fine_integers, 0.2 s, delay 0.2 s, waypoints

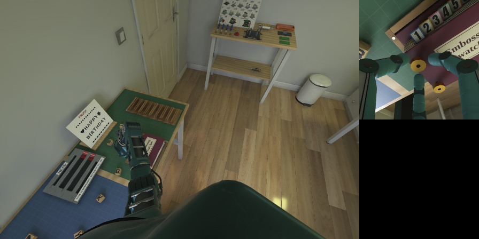R 500 -214 72, -10 -10 -99, -71 -69 14, 34, tips 0 -26 152, 22 13 153, -22 13 153. Base. Head -52 52. Camera 77 -60 870, 39 -49 -78, -78 -62 0
50003,-21403,7216,27771,-11701,-794,3396,0,-2562,15217,2173,1255,15260,-2176,1256,15260,0,0,0,-8995,9023

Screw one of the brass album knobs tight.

50103,-21408,7229,30008,2230,95,3405,0,-2585,15199,2152,1254,15177,-2161,1259,15185,28,0,6,-8902,8989
